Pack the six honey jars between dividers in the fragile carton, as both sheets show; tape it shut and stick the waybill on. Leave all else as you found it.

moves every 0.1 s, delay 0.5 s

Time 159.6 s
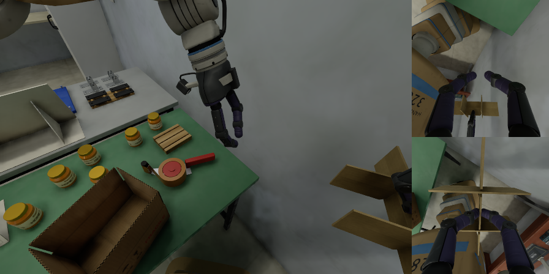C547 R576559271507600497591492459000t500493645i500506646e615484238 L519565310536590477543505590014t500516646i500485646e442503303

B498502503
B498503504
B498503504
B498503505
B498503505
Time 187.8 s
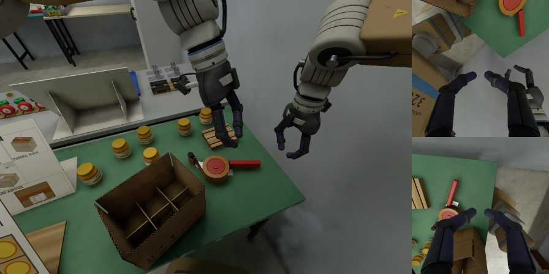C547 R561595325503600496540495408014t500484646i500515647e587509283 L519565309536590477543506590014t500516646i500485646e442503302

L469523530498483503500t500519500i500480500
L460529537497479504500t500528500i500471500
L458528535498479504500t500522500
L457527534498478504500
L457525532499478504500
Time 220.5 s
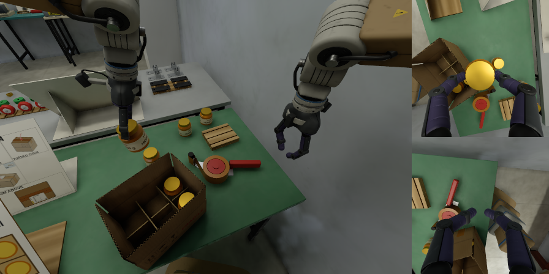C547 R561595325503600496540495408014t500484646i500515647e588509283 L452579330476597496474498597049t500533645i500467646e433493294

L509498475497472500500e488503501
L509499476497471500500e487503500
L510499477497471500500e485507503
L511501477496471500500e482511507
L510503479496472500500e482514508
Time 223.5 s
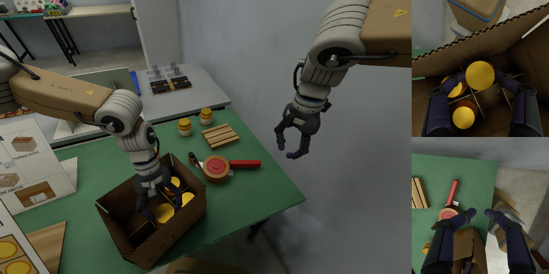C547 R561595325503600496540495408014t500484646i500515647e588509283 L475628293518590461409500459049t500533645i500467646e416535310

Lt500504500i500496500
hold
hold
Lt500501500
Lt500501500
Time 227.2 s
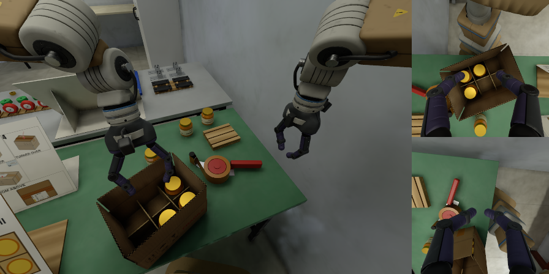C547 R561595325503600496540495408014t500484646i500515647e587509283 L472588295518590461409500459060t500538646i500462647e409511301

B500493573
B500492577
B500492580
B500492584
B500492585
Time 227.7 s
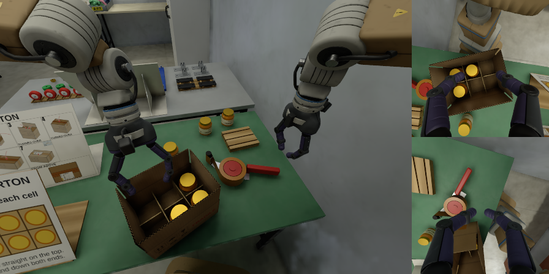C547 R561595325503600496540495408014t500484646i500515647e588509283 L472588295518590461409500459060t500538646i500462647e409511301

B500491585
B500492584
B500492582
B500492578
B500493572
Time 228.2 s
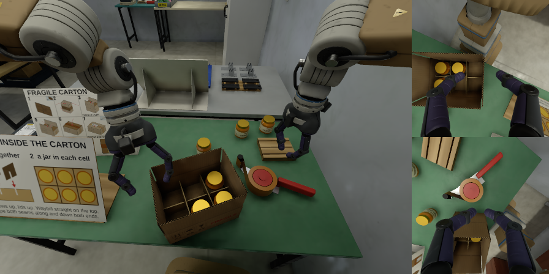C547 R561595325503600496540495408014t500484646i500515647e587509283 L472588295518590461409500459060t500538646i500462647e409511301

B500493568
B500494560
B500495553
B500496545
B500496536
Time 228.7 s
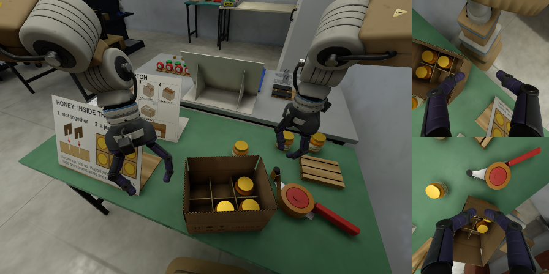C547 R561595325503600496540495408014t500484646i500515647e588509283 L472588295518590461409500459060t500538646i500462647e409511301

B500497527
B500498516
hold
hold
R502499499500502501500t500499500i500501500 B500500500
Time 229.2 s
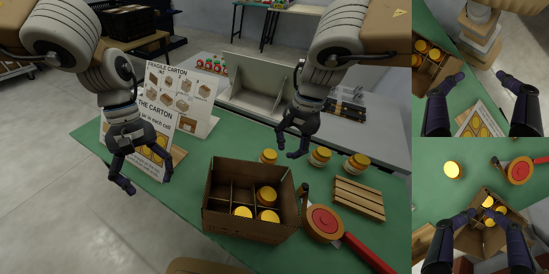C547 R561595325503600496540495408014t500484646i500515647e588509283 L472588295518590461409500459060t500538646i500462647e409511301

R509500504500513503500t500487500i500513500
R518502509500525505500t500475500i500524500
R525504512499531506500t500473500i500528500
R528505512499532506500i500520500
R529505510499532505500
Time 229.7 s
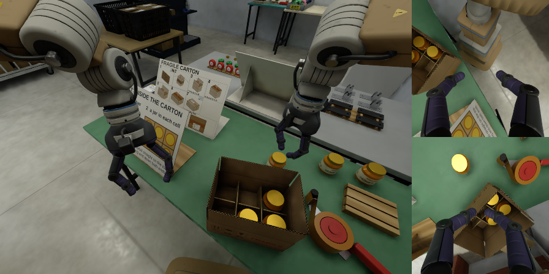C547 R561595325503600496540495408014t500484646i500515647e588509283 L472588295518590461409500459060t500538646i500462647e409511301

R532506510500533504500
R535507510500533504500
R539509510500533504500
R542511510502533503500
R546513511503534501500
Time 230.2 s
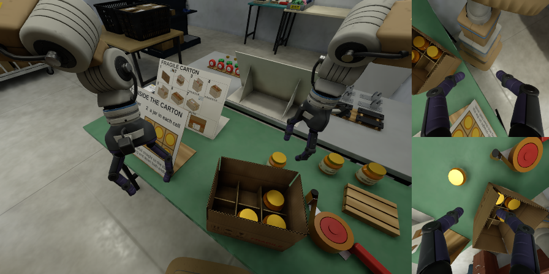C547 R569597330493600495501495400067t500457647i500541647e595514284 L472588295518590461409500459060t500538646i500462647e409511301

R547516513505533500500
R547519515506532499500
R546523516508532499500
R545526516509531499500
R545529514509532500500
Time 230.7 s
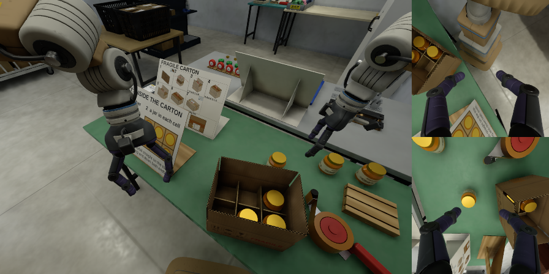C547 R588602337484599502445493417073t500455646i500545647e607522281 L472588295518590461409500459060t500538646i500462647e409511301

R544529511509532500500
R545530506508532500500
R543529503507530500500
R527518501505519500500
hold
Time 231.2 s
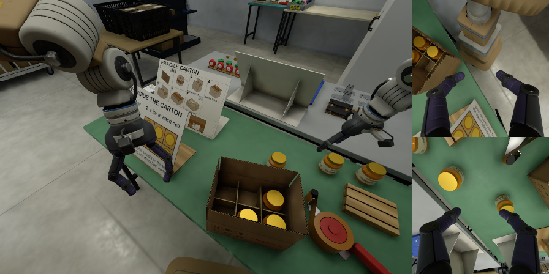C547 R613613346491597520408499461074t500455646i500545647e616532278 L472588295518590461409500459060t500538646i500462647e409511301

R499499499
hold
hold
hold
R498498498
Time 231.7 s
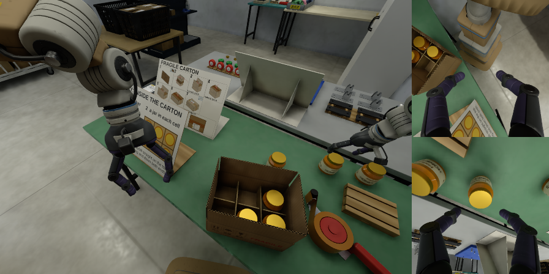C547 R634627350503595532400500509074t500455646i500545647e620545275 L472588295518590461409500459060t500538646i500462647e408511301

R497498498
hold
hold
hold
R498512499t500502500i500496500
R498525499501500500500t500508499i500487499
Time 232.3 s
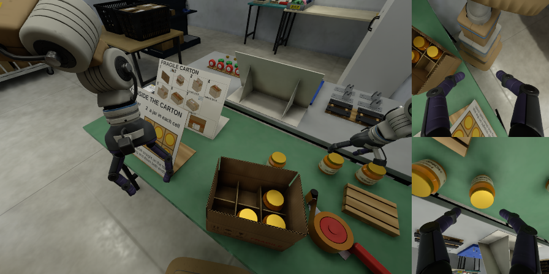C547 R634628350504594533401500512074t500455646i500545647e621545275 L472588295518590461409500459060t500538646i500462647e409511301

R498527499t500504500i500495500
R498518499t500503500i500495500
R499508498i500503500
Ri500502500
R499498498
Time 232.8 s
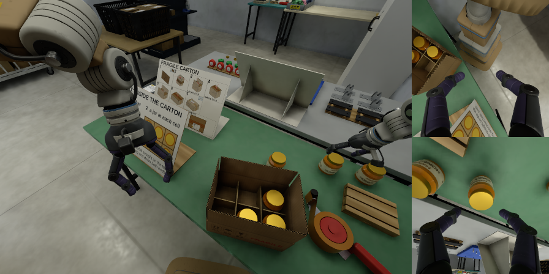C547 R634632350504594533401500512071t500456646i500543647e620546275 L472588295518590461409500459060t500538646i500462647e409511301

Rt500505500i500495500
Ri500495500
Rt500505500i500495500
Rt500505500i500495500
Rt500505500i500499500
Rt500505499i500493499
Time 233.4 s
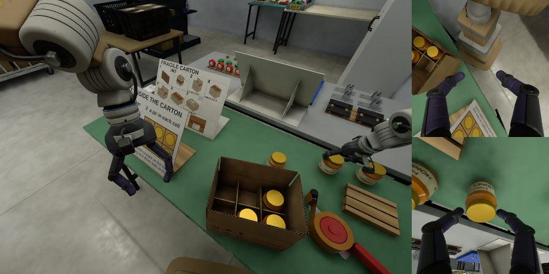C547 R634639351504594534401500512062t500460646i500539647e618552276 L472588295518590461409500459060t500538646i500462647e409511301

Rt500514497i500479495
Rt500522493i500466489
Rt500524492i500463487
Rt500526491i500463486
Rt500525492
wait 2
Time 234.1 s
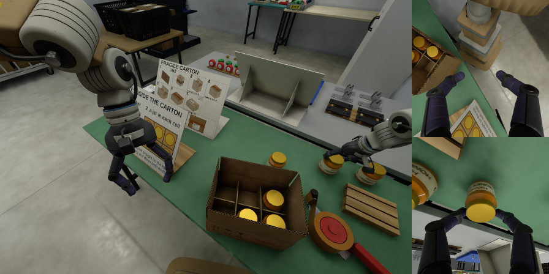C547 R634639351504594534401500512050t500467646i500534647e618552276 L472588295518590461409500459060t500538646i500462647e409511301

hold
hold
hold
R499496497
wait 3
R498485498
R496472498
R485458500500498500500
R472449502500495500500e503469502
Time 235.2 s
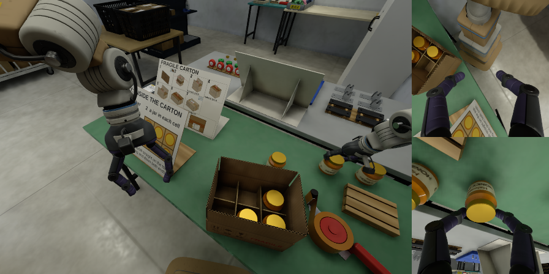C547 R634639350504594534401500512049t500468646i500533646e618552276 L472588295518590461409500459060t500538646i500462647e408511301

R464445502500495500500e499466501
R463447500500496500500
R462448498499496500500
R460449496499496501500
R458453492499497501500
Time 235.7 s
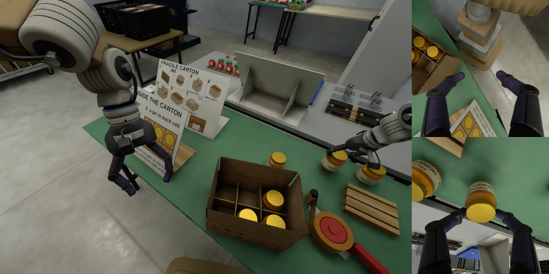C547 R632630350504594534401500511049t500468646i500533646e621546274 L472588295517590461409500459060t500538646i500462647e408511301

R455454490500497500500e488469502
R452458487500497500500e485464501
R450462484499497500500e482463500
R449469481499496501500e481468500
R446474478499495501500e480471500
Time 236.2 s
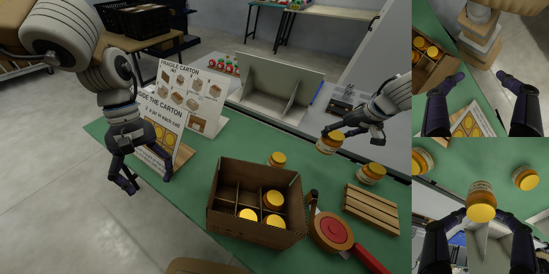C547 R614604351502594535400500503049t500468646i500533646e621530274 L472588295518590461409500459060t500538646i500462647e408511301

R444480474499494500500e481479502
R445486472499494500500e481481502
R446493469499493501500e480482502
R448498467499493501500e481487503
R450504464499492501500e482494506
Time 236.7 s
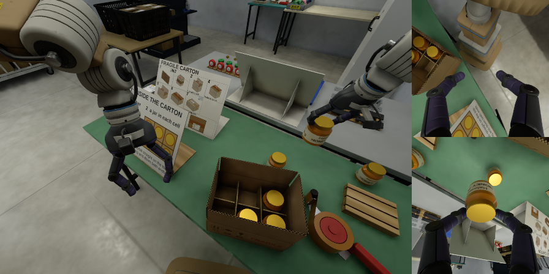C547 R590585344500594535400501498049t500468646i500533646e615514273 L472588295518590461409500459060t500538646i500462647e409511301

R452508462500491500500e481497508
R455513459500491500500e480499510
R460514460499491501500e480501510
R475509473499494501500
R491502489
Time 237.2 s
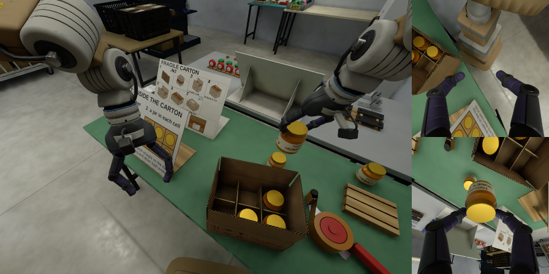C547 R562580330496594535401501487049t500468646i500533646e606503273 L472589295518590461409500459060t500538646i500462647e409511301

hold
hold
R501498499
hold
R502499500
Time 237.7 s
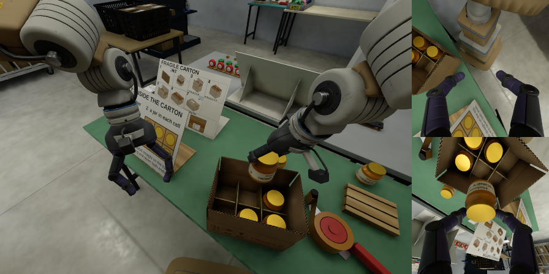C547 R542586312491594534404501473049t500468646i500533646e597502277 L472588295518590461409500459060t500538646i500462647e409511301

hold
hold
hold
R501520499
R501542499
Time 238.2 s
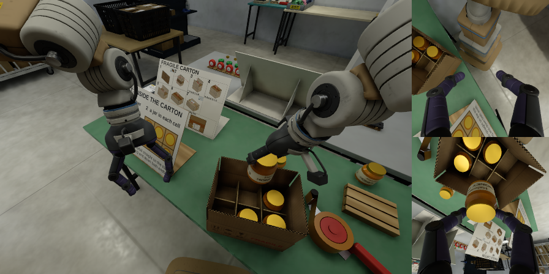C547 R541586312491594533404500473049t500468646i500533646e597502277 L472588295518590461409500459060t500538646i500462647e409511301

R501555499
R501554499e495537518
R501549500e496536515
R501545501e497535512
R501538500e497531509
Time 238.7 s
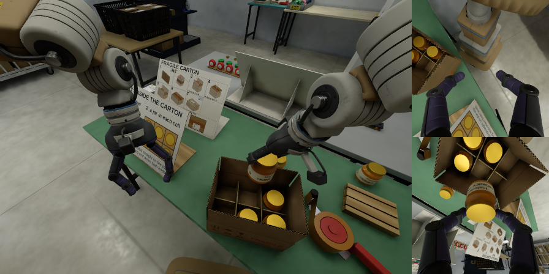C547 R542589313491594533404500473049t500468646i500533646e597505278 L472588295518590461409500459060t500538646i500462647e409511301

R501533499e499527506
R500533499e498527505
R500536499e498530504
R501529499e499525503
R501519498t500519495i500471491e501517502
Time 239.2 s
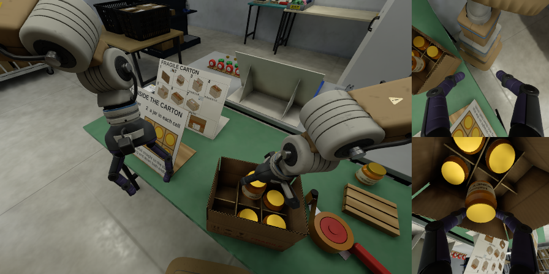C547 R542617313491594533404500473049t500468646i500533646e594523287 L472588295518590461409500459060t500538646i500462647e409511301

R500509498t500506499i500490498e500508501
Rt500499500i500501500
Rt500497500i500503500
Rt500496500i500504500
hold
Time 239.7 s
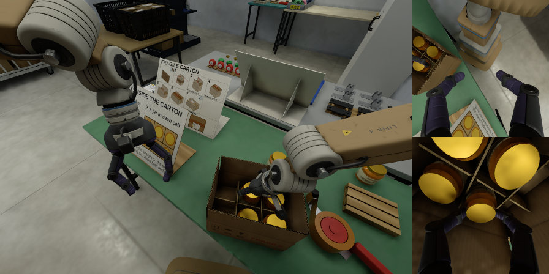C547 R543634314491594533404500473049t500468646i500533646e593537290 L472588295518590461409500459060t500538646i500462647e409511301

hold
Rt500499500
Rt500499500
hold
hold
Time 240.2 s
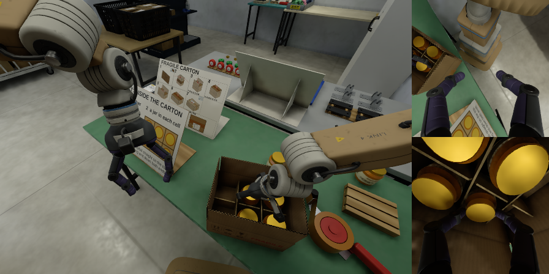C547 R542637314491594533404500473056t500463646i500537647e593539290 L472588295518590461409500459060t500538646i500462647e409511301

R500485499
R500468498
R500450496
R499439493e504453491
R499433492e504447486
R500435496500501500500t500494500i500506500
R506444515501507500500t500493500i500507500
R514456536502513500500
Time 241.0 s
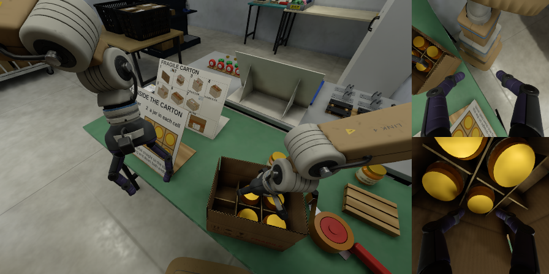C547 R542629313491594533404500473059t500462646i500538647e593535289 L472588295518590461409500459060t500538646i500462647e409511301

R521470551501519500500
R526482554500522501500
R529497554500525501500i500501500e488508508
R532512551501525500500e483515512
R533525544502524499500
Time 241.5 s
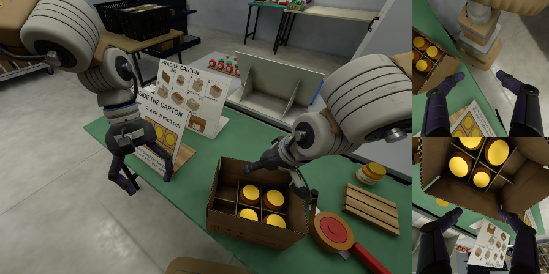C547 R544599316492593536402500479070t500456646i500543647e596512283 L472588295518590461409500459060t500538646i500462647e409511301

R535535536502524499500
R535545526502523499500
R533551515501521500500
R530554502499519500500
R526552493498517500500
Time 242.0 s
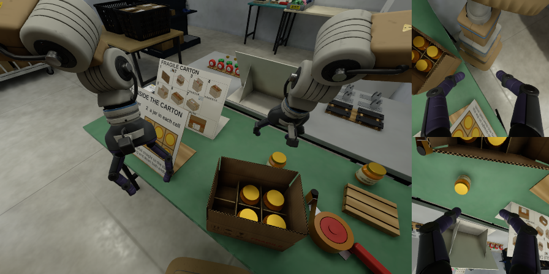C547 R558597343506593535402499519073t500455646i500545647e592513284 L472588295518590461409500459060t500538646i500462647e409511301

R516535492499511500500
hold
hold
hold
hold
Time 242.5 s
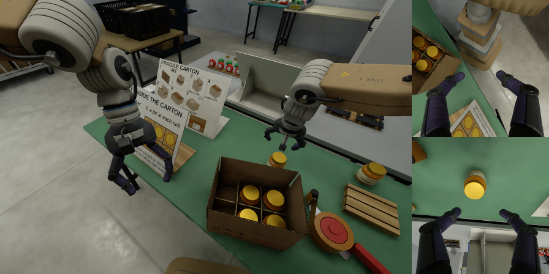C547 R575621352519594529416500554073t500455646i500545647e588531290 L472588295518590461409500459060t500538646i500462647e409511301

R500514498i500499500
R499528498t500505500i500492500
R500529498i500495500
R500520498t500505500i500493500
R500509498501500500500t500514498i500481497
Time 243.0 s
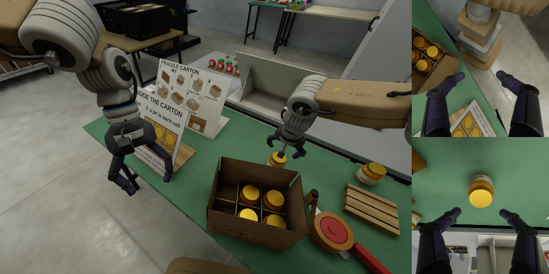C547 R577627351520594527420500560073t500455646i500545647e588537291 L472588295518590461409500459060t500538646i500462647e409511301

R500502498t500501500i500501500
Ri500505500
Rt500503500i500495500
Rt500515498i500478496
Rt500525494i500465490
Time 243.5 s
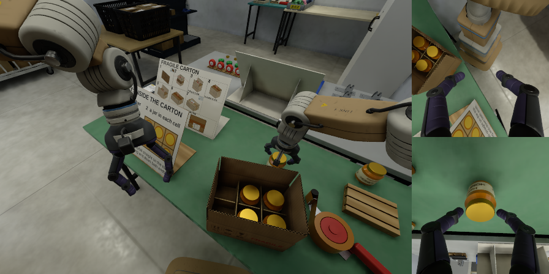C547 R577639351521594527420500560061t500460646i500538647e586545291 L472588295518590461409500459060t500538646i500462647e409511301

Rt500504499i500494499
Rt500513497i500482495
Rt500522494i500469490
Rt500525492i500465487
Rt500526492i500464487
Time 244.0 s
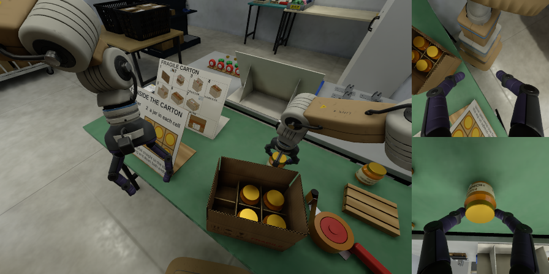C547 R577639351521594527420500560049t500466646i500532646e586546291 L472588295518590461409500459060t500538646i500462647e409511301

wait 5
R500497498
hold
R500497498
hold
hold
R500485498
R499471499500499500500
R494455504500493500500
R488443507500486500500
R484435507500482500500e499459496
R484434503500481500500e500457493
R484434498500481500500e502459490
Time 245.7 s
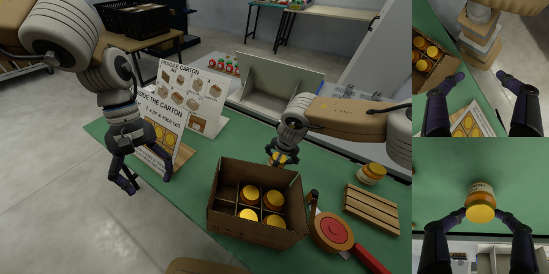C547 R577637351521594527420500560048t500467646i500532646e586544291 L472588295518590461409500459060t500538646i500462647e409511301

R485436493500481500500e503462488
R483436486500480500500e505462485
R481440480499480500500e504465484
R474450472499479500500e504470484
R465461466499478500500e503475485
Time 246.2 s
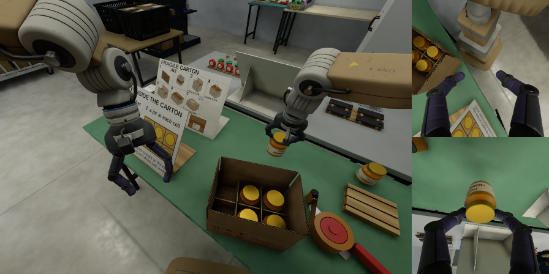C547 R571610354514594532408500539048t500467646i500532646e589526289 L472588295518590461409500459060t500538646i500462647e409511301

R457481463499477500500e499485491
R450496461499477501500e495493497
R450510462499478501500e492501503
R450516461500478500500e488504506
R453520459500479500500e487508508
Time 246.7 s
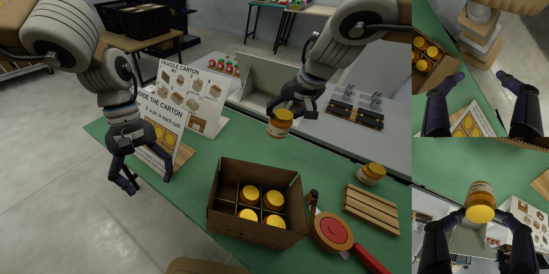C547 R560580347502594535400500504048t500467646i500532646e592507281 L472588295518590461409500459060t500538646i500462647e409511301

R458521459499481501500e486509509
R475512474499488501500
R491504488
hold
hold
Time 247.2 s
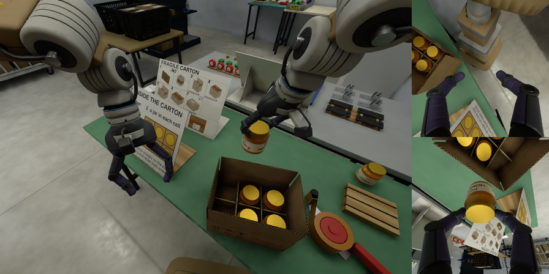C547 R536579328489594533406501466048t500467646i500532646e590503279 L472588295518590461409500459060t500538646i500462647e409511301

hold
hold
R500520500
R500542500
R500554500
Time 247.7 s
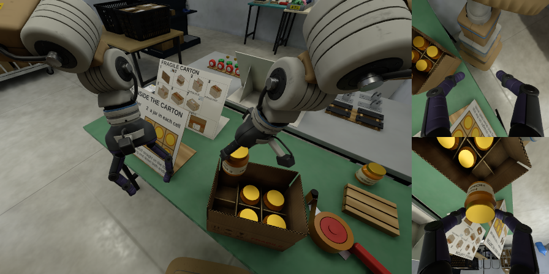C547 R525586317483594530414500449048t500467646i500532646e586505281 L472589295518590461409500459060t500538646i500462647e409511301

R499552501
R499551501e493533512
R498547500
R499538500
R500532499
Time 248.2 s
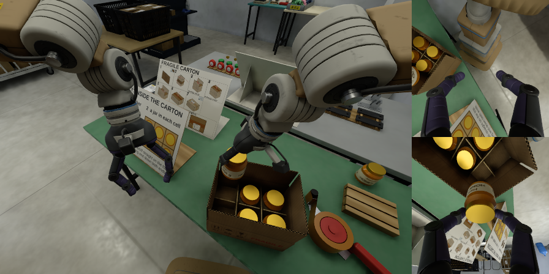C547 R524594318483594529414500449048t500467646i500532646e585510285 L472589295518590461409500459060t500538646i500462647e409511301

R501533498
R501535498
R500529498
R501521498t500519495i500472491
R501510499t500507499i500490498
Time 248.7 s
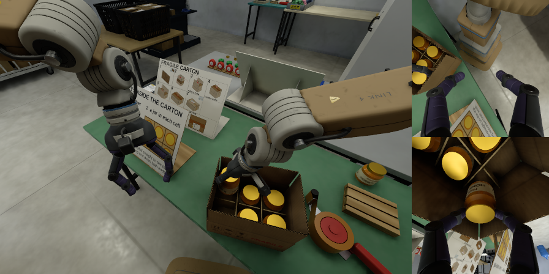C547 R523619319483594529414500449048t500467646i500532646e582527290 L472588295518590461409500459060t500538646i500462647e409511301

Rt500499500i500501500
Rt500497500i500503500
Rt500496500i500504500
R501498498
hold
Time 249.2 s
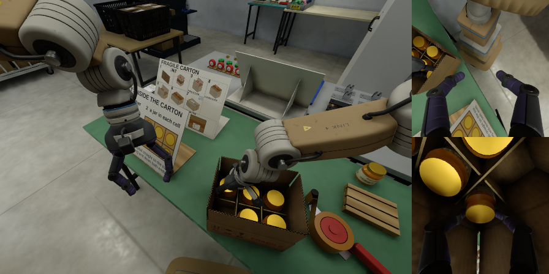C547 R523636319483594529414500449049t500467646i500532646e580539292 L472588295518590461409500459060t500538646i500462647e409511301

hold
Ri500501500
hold
hold
hold
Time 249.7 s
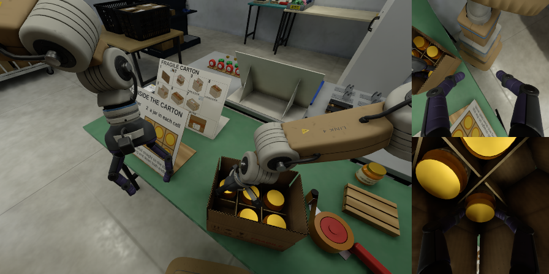C547 R523637319483594530414500449058t500462646i500537646e580540292 L472588295518590461409500459060t500538646i500462647e409511301

hold
R501499499
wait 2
R501484499
R502467499e504475498
R503450497e508461495
R504439495e510456492
R506435494e511454488
R509437496t500494500i500506500
R526452508498500498500t500492500i500508500
R544469522496500497500
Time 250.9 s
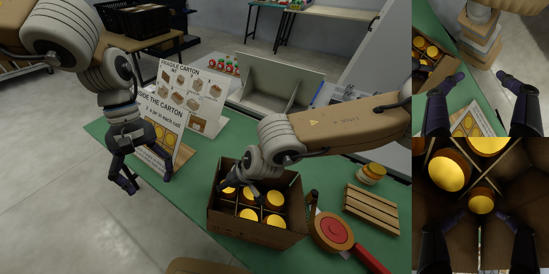C547 R524628319482594530414500449059t500462646i500537646e581535292 L472588295518590461409500459060t500538646i500462647e409511301

R557482526495499496500t500497500
R562486524496497496500
R562490517496495495500
R563494513496493495500e524496487
R564498510497490495500e522497487
